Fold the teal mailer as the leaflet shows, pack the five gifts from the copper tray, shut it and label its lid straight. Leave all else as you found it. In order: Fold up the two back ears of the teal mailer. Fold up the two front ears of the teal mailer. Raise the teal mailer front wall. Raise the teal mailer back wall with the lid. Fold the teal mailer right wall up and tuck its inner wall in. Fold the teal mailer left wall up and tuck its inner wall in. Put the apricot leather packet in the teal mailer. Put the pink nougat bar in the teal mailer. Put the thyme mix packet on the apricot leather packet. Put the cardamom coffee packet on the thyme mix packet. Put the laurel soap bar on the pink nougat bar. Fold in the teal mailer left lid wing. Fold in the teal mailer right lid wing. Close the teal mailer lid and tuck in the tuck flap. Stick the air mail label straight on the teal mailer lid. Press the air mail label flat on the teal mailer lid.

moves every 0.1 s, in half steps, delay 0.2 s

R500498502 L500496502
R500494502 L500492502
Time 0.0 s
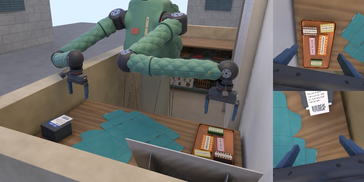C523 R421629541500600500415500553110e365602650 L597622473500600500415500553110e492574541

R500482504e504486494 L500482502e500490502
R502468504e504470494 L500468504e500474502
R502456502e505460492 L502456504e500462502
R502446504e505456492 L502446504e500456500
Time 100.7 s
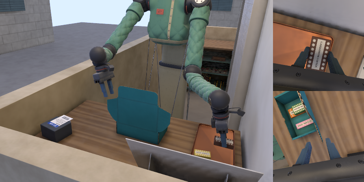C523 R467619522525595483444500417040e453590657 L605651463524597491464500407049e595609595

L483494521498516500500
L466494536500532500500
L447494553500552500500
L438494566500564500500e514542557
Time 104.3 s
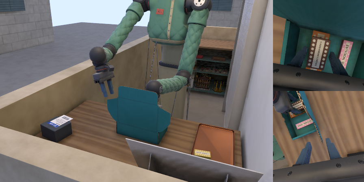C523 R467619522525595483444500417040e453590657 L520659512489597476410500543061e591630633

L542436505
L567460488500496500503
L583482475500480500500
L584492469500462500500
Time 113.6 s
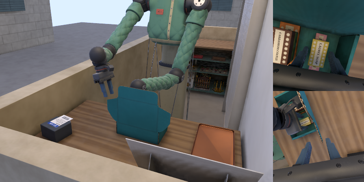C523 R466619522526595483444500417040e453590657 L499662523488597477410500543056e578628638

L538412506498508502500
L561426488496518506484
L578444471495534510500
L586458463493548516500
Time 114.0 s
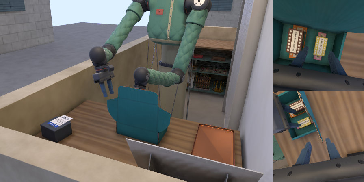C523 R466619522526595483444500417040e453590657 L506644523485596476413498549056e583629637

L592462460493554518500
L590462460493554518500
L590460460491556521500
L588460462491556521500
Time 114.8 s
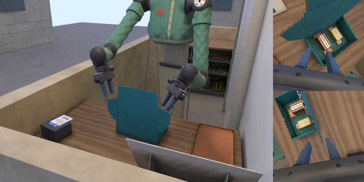C523 R467619522525595483444500417040e453590657 L544627505445583494477492597040e621627618

L526454432493550518500
L498462434493544516500
L479478449493536512500
L474494468495526508500
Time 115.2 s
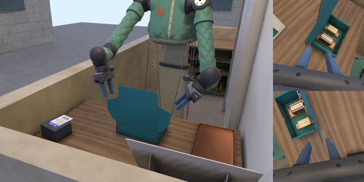C523 R467619522525595483444500417040e453590657 L551619491435575513516497599040e625615599

L483498487496514504500
hold
hold
hold
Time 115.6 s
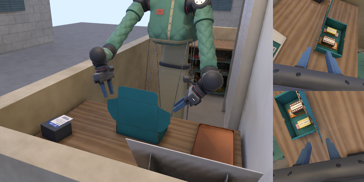C523 R467619522525595483444500417040e453590657 L548619486434573519528500596040e623610593

hold
hold
R498498502 L496498500
L496500500
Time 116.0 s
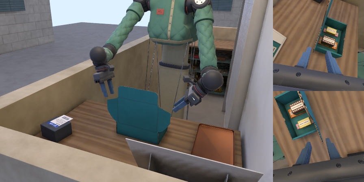C523 R467619522525595483444500417040e453590657 L548619486434573519528500596040e623610593

hold
hold
hold
Le477490489
Le458494495
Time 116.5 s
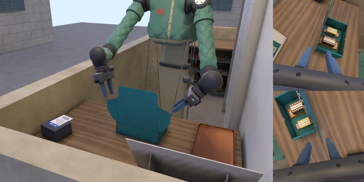C523 R467619522525595483444500417040e453590657 L547619486434573519528500596040e623610593

Le446496495
Le450496495
hold
hold
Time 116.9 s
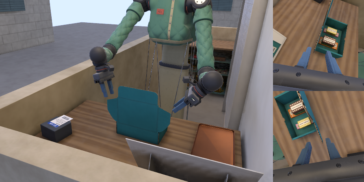C523 R467619522525595483444500417040e453590657 L547619486434573519528500596040e615611595

hold
hold
hold
hold
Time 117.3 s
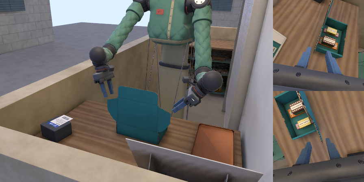C523 R467619522525595483444500417040e453590657 L547619486434573519528500596040e614612595

R500516504 L486510507
R504534504 L473524512
R510548499 L463536514
R512548495498502500480 L463536514500500500480
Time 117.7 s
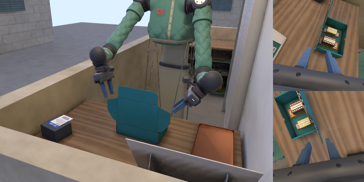C523 R467622522525595483444500417040e454591658 L545621486434573519528500596040e613612596

R510538495 L473528512
R506520500500500500460 L484514507498500500460
R504506502 L492504506
L496500506500500500500
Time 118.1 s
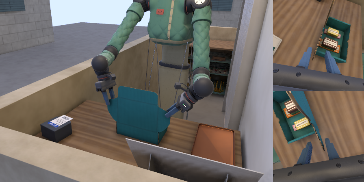C523 R469631520525595482443500418015e457593657 L539629488434573519528500596015e610614598

hold
hold
hold
R500500502500502500500 L496500504500498500500
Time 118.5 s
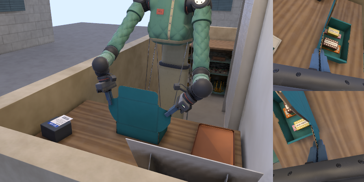C523 R469632521525595482444500417002e457593657 L539629488434573519528501596002e610614598

R504500506500514500500 L499500508500486500500e485506511
R507500510500528500500 L499500514500472500500
R511500513500542500500 L497500520498458500500
R513500515500552500500 L498500524500448500500
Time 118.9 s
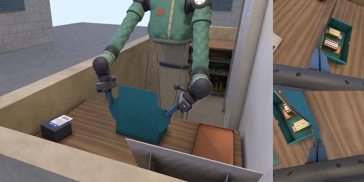C523 R470632521524595480436500423002e457595659 L539629489433573512518500598002e609617602

R517500515500558500500 L496500526500444500500
R519500513500560500500 L494500526500442500500e459536577
R521500511500562500500 L490500527500440500500e445532580
R521500509502564500500 L486500527500438500500e439526580
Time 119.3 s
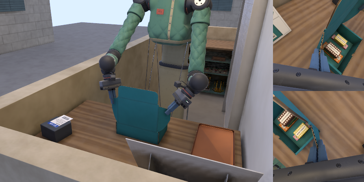C523 R473632524513595471410499456002e462603665 L539629494433573483476501597002e605627621

R522500507500566500500 L484500527500436502500e431520581
R522500505498564500500 L484500527498438504500e425512581
R524502504494562500500 L484502527494440506500e425508585
R524504506488560503500 L484506529491442509500e461510577
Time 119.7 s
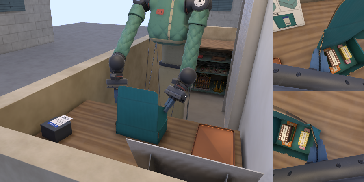C523 R478632525498594467400499503002e472609667 L537629499449572453434501575002e591633641

R525506510482552503500 L488508531487450513500e502516564
R525510512478546505500 L492512533481456515500e520518563
R523512517472534508500 L498516532477468517500e544520557
R519516521469520510500 L502520532471480520500e561520552
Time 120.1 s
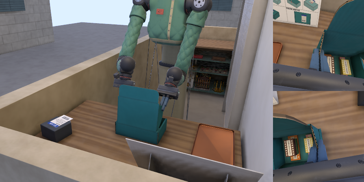C523 R483634527481589459410500543002e484617672 L534631504467562429409500542002e588636659

R514520525467508514500 L508524532467494518500e565518552
R510522527467500516500 L510526529465502516500e559514550
R508524526469494518500 L512528529465506514500
R507524522471492520500 L512530525467508512500
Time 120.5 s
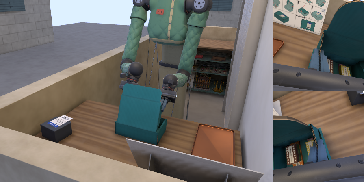C523 R486638532469573440414504550002e487626687 L536636510466538414406497535002e601640672

R505522520475492520500 L511528519468510508500
R503518516479490519500 L511524515474510506500
R503514512487490515500 L509518511480510501500
R501508508493492510500 L506512508488508499500
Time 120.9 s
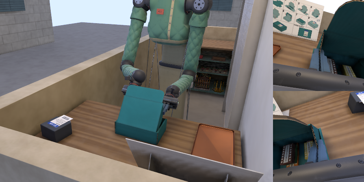C523 R487643536464554424410501544002e485631700 L538641514458513410409499542002e615642677

R502502504498496506500 L502506506
hold
hold
R500496502502500500520
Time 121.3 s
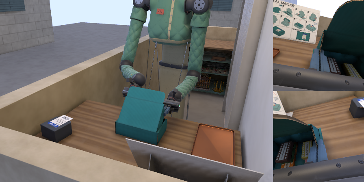C523 R487645536464550421409498541002e484632703 L539643514456508411410502544002e621642676

hold
hold
hold
R500496504
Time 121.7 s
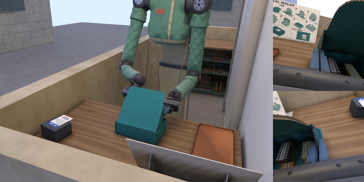C523 R488645536464550421409498540022e484632703 L539643514456508411411502545002e621642676

R507490522
R517482541
R528466556504500498500
R536450560510500495540e499504518
